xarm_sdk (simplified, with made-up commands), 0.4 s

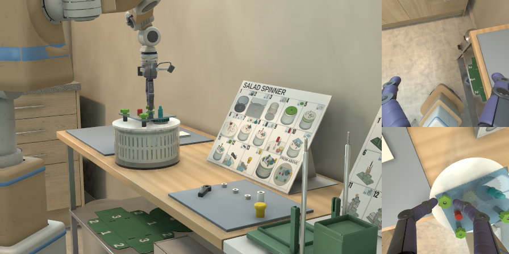R 506 -228 182, 0 0 -100, -85 -52 0, 30, tips 0 -24 146, 0 23 147. L 419 273 251, 34 30 -89, 67 -74 0, 126, tips 0 95 133, 0 -94 134. Base. Camera -1197 -1069 500, 91 37 -21, 37 -93 -1
right.set_servo_cartesian([505.6, -227.9, 181.9, 180.0, 0.1, -58.4])
right.set_gripper_position(203)
right.move_thumb(0.0, -23.8, 146.4)
right.move_index(0.0, 22.9, 146.8)
left.set_servo_cartesian([419.4, 272.8, 250.8, 179.9, -27.1, 42.2])
left.set_gripper_position(850)
left.move_thumb(0.0, 94.9, 132.6)
left.move_index(0.0, -93.6, 133.8)
base.move(0.0, 0.0, 0.0)

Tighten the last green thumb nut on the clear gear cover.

right.set_servo_cartesian([506.1, -227.1, 180.8, 180.4, 0.1, -82.4])
right.set_gripper_position(55)
right.move_thumb(0.0, -16.8, 146.4)
right.move_index(0.0, 15.5, 146.8)
left.set_servo_cartesian([419.5, 272.9, 250.8, 179.9, -27.1, 42.2])
left.move_index(0.0, -94.6, 133.1)
